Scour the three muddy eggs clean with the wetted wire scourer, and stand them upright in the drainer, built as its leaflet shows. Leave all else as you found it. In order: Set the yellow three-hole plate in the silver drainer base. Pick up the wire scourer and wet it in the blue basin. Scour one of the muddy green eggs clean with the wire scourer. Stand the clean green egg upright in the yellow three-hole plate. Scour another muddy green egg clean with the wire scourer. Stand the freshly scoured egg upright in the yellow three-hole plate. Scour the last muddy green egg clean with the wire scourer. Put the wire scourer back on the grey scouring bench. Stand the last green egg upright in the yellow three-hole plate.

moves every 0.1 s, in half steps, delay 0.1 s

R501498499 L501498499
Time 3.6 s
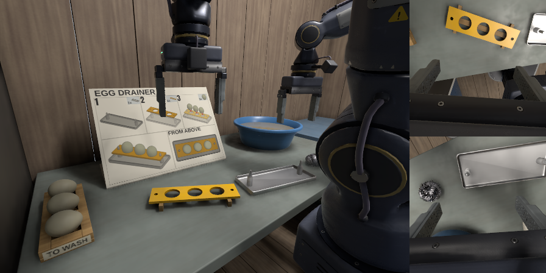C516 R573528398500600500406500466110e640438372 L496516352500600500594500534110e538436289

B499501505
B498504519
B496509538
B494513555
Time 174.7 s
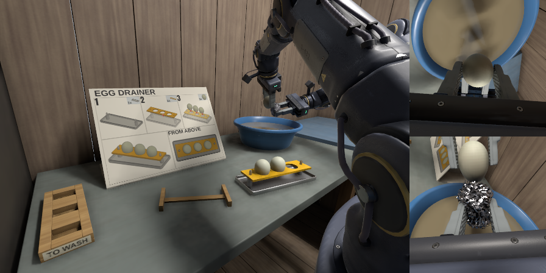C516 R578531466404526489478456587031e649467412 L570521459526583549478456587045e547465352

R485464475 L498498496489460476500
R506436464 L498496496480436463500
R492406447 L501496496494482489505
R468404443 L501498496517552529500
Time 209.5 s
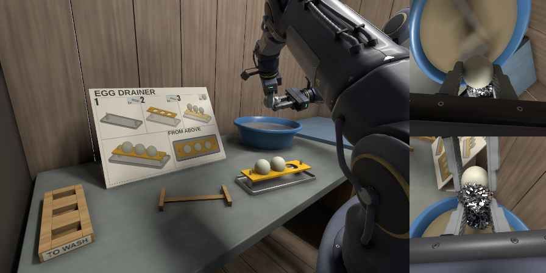C516 R575521460404526488478455587031e649461408 L570521459526583549498450586042e544465352

R500568530 L501500499472412447500
R488600546 L500500503494476486500
R470566527 L503496500514544526500
R472524504 L498494493518552530500
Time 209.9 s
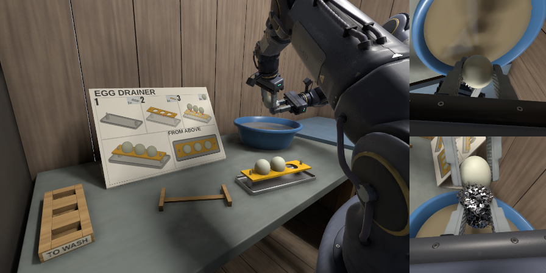C516 R574529464404525488477456587031e647464410 L571522459526583549459464583042e546465352

L500496494508524512500
R499500499
hold
hold
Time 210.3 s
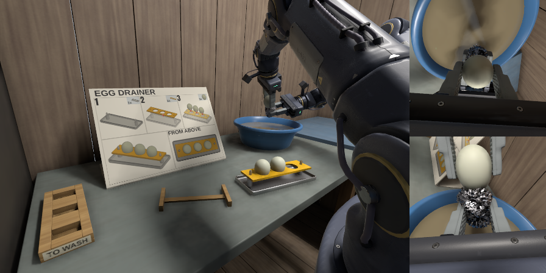C516 R571531464404525488477455587031e645466412 L571521459526583549478456587042e545465352

hold
R506496497
R513494498
R523492499
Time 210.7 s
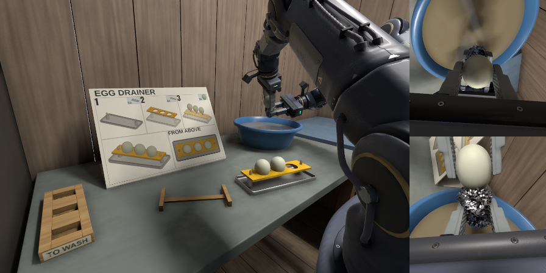C516 R572531464404526488477455587031e645466412 L571521459526583549477456587042e545465352

R532490497500498497500
R536490490501498490500
R537492477504500481500
R537496460504500469500
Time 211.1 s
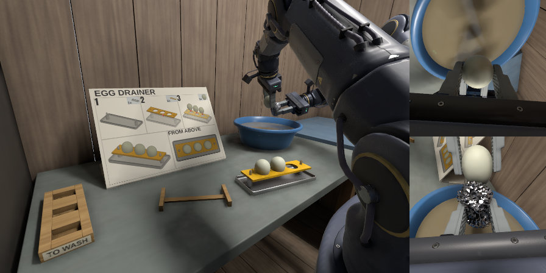C516 R578530463405530488475456586031e647464411 L571522459527583549478456587042e545465352

R540500445508498456500
R541504429509496443500
R545506413510498430500
R549506406511498423500
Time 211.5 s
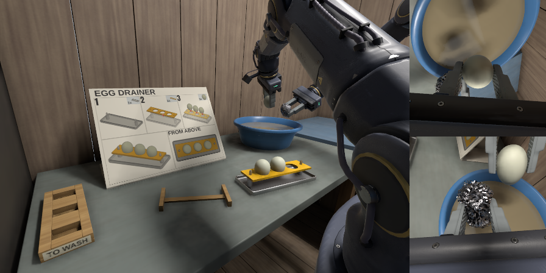C516 R587531451421560489460463584031e647451398 L571521459527583549477456587042e545465352

R551504403511498420500
R551516406511498423500
R552530409511498426500
R546558417510498436500
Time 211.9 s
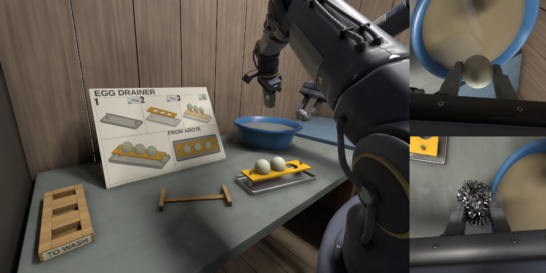C516 R597533432462592495445482581031e648439377 L571521459527583549477456587042e545465352

R541582426509498446500
R530592441507498460500
R521584457503498473500
R512574475
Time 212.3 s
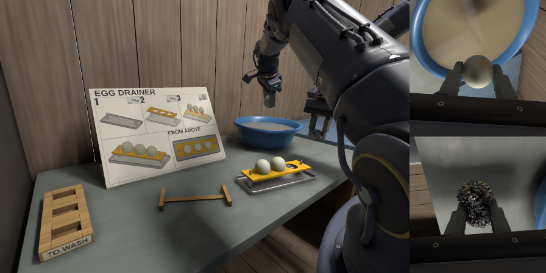C516 R604550419495600500440497580031e645437374 L571521459527583549477456587042e545465352

R505564488500500494500
R501560496
R498556496
R500544497
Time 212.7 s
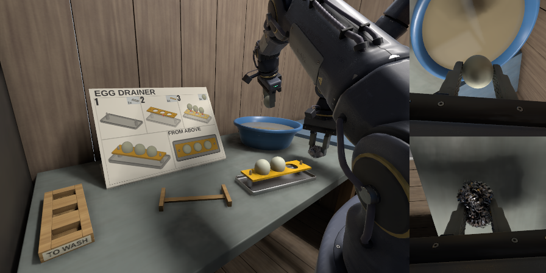C516 R605563417500600500440500580031e636440382 L571521459526583549477456587042e545465352

R500528497
R500514497
R500504497500500500540
R500498497500500500540
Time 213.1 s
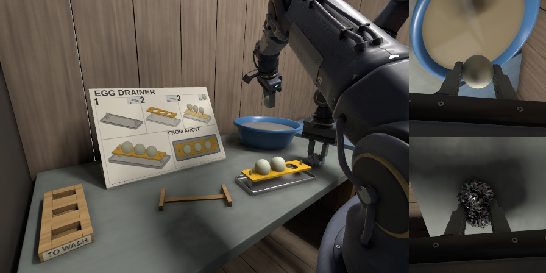C516 R605569417500600500440500580031e631443387 L571521459527583549477456587042e545465352

R499498499500500500540
R499498499501500499540
R500498497501500499538
hold
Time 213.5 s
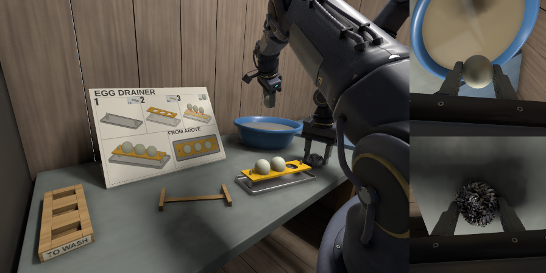C516 R605569417500600500440500580063e631443387 L571521459527583549477456587042e545465352

hold
hold
hold
hold
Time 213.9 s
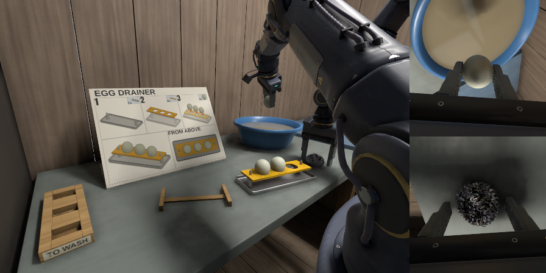C516 R605569417500600500440500580080e631443387 L571521459527583549477456587042e545465352

hold
hold
hold
hold
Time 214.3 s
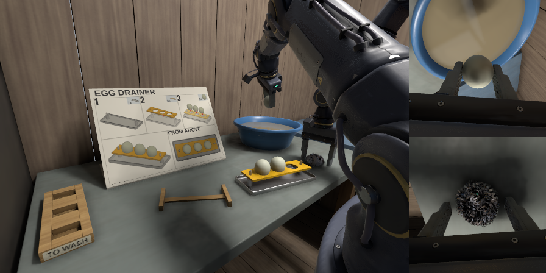C516 R605569417500600500440500580080e631443387 L571521459527583549477456587042e545465352

R501496499 L501496493
R504488501 L502494474
R510476507 L505492447
R526458516 L508492409497500503500
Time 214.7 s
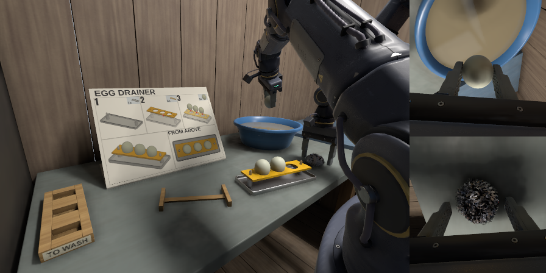C516 R606568418500600500440500580080e631442386 L571521456527583549477456587042e545464351

R543444524 L514498379490500505500
R561436532 L513518368479500511500
R574434538 L510542368467502518500
R587436545500500500500 L506568372454502526500
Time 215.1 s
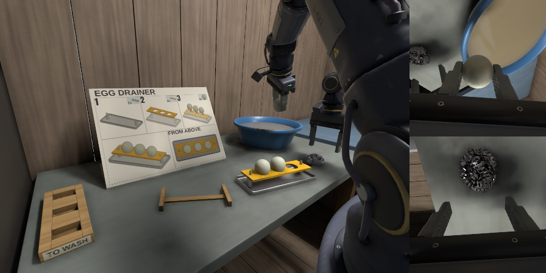C516 R616557423500600500440500580080e641439380 L573523432522588542480463590042e544449336

R592440544 L504582378446500529500
R578452537 L501584387450500527500
R553468525 L501578395458500521500e529512516
R524484509 L503570408472502515500
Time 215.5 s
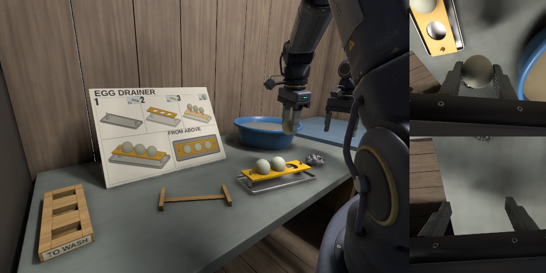C516 R633546432500600500440500580080e650438373 L574539409505599510485491598042e552447334

R507494501 L504560422485502508500
L506544440
L504526460
L502512480
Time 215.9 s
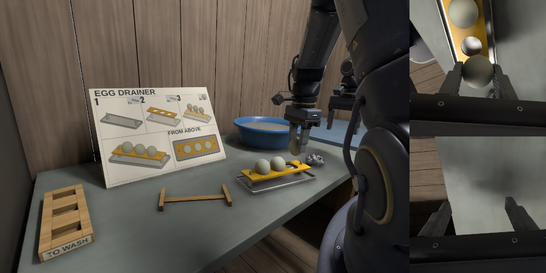C516 R634545433500600500440500580080e651438373 L575550395500600500486500599042e554447334

hold
hold
L500498497
L498500496
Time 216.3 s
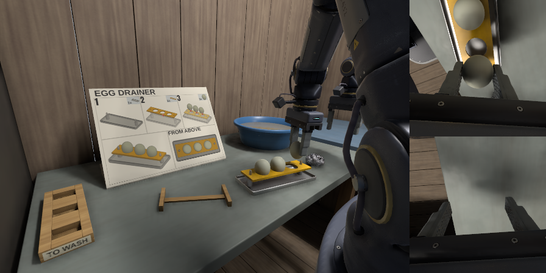C516 R634545433500600500440500580080e651438373 L575551393500600500486500599042e555447333

L494504495
L488512492
L484522491499500499500
L483528492
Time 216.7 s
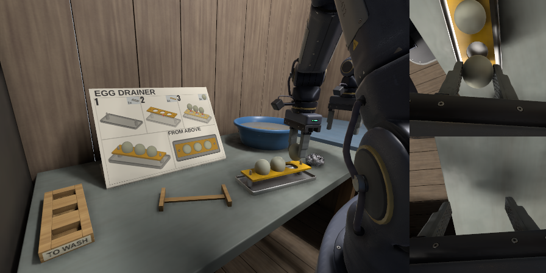C516 R634545433500600500440500580080e651438373 L574553393500600500486500599042e554447333

L487532493
L494530495
L498522496
L500514497501500499515
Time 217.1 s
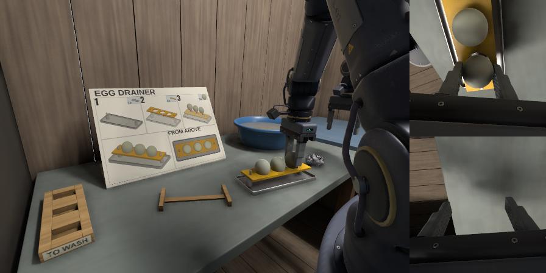C516 R634545433500600500440500580080e651438373 L572560392501600499486501599042e553449336

L500506497
hold
hold
hold
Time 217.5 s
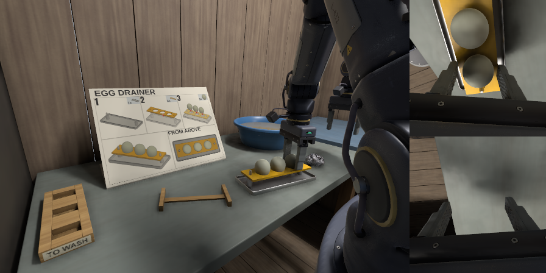C516 R634545433500600500440500580080e651438373 L572561392501600499486501599057e553450337

hold
L500486497
L500470497
L501446496
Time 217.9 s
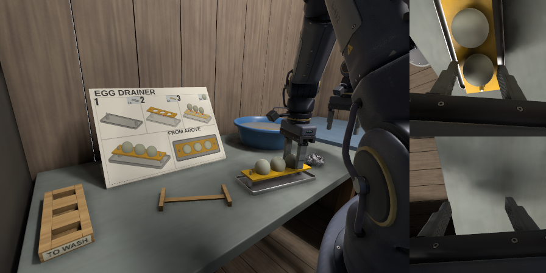C516 R634545433500600500440500580080e651438373 L572560392501600500486501599057e553449337

L505428491500500500514
L512418481
L520416472500500500523
L521432468
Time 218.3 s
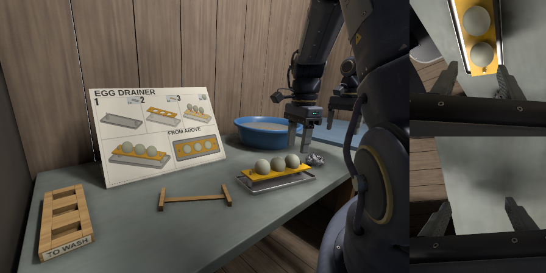C516 R634545433500600500440500580080e651438373 L574545390501600500486500599057e552444329

L517454472
L509478484
L504492493
hold
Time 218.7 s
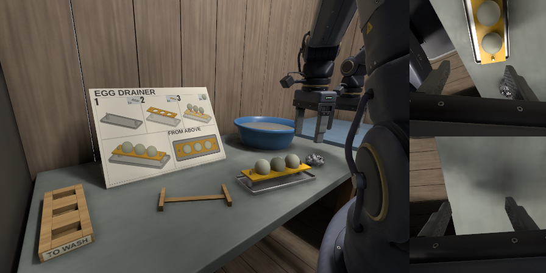C516 R634545433500600500440500580080e651438373 L577537385501600500486500599080e552440321

hold
hold
hold
hold
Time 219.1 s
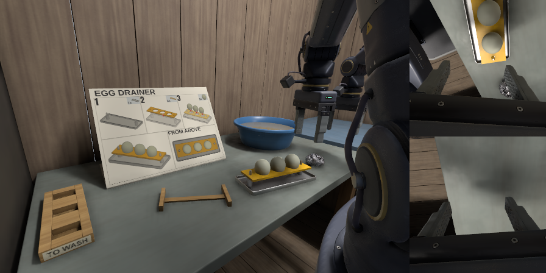C516 R634545433500600500440500580080e651438373 L577537385501600500486501599080e552440321

hold
hold
hold
hold
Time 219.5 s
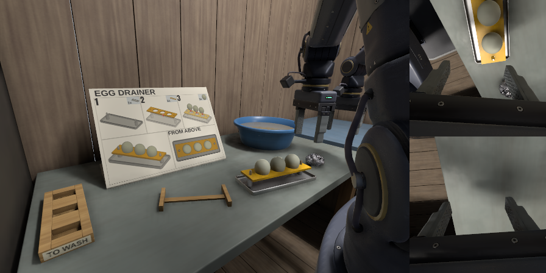C516 R634545433500600500440500580080e651438373 L577537385501600499486501599080e552440321

hold
hold
hold
hold
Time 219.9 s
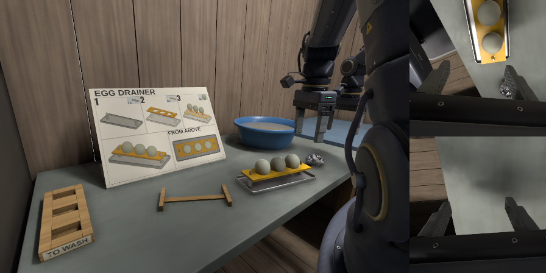C516 R634545433500600500440500580080e651438373 L577537385501600499486501599080e552440321

hold
hold
hold
hold
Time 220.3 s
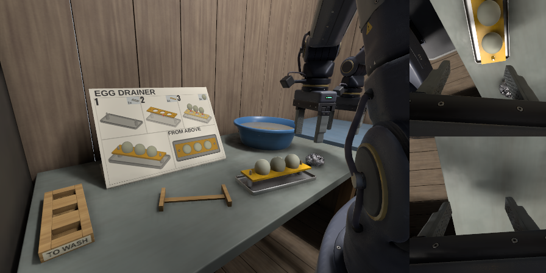C516 R634545433500600500440500580080e651438373 L577537385501600499486501599080e552440321

done
